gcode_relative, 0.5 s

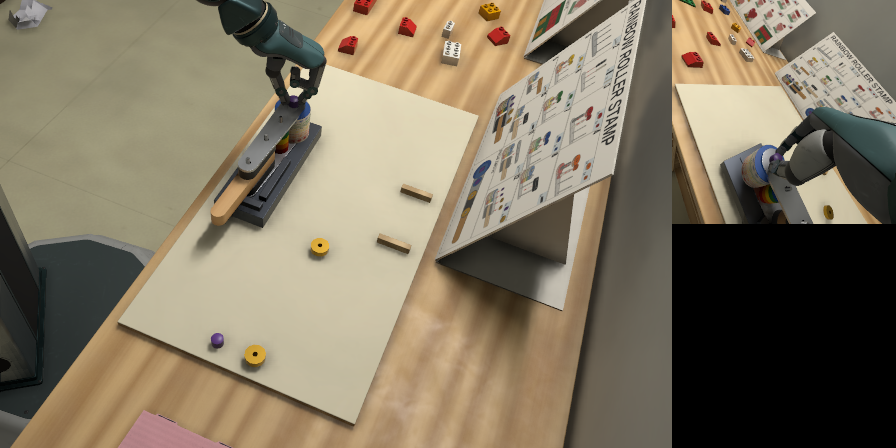R 472 -53 107, 0 0 -100, 99 -17 0, 3, tips 15 33 124, 16 57 125, 7 45 63. Base. Camera 289 -805 763, 22 59 -78, 97 -24 10

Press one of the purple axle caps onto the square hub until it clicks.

G91 G1 X0.0 Y0.1 Z3.1 A0.0 B0.0 C0.0 S14.5
M100 (thumb) -3.2 -29.5 8.2
M100 (index) -4.4 30.5 9.4
M100 (middle) 0.0 -2.0 3.1
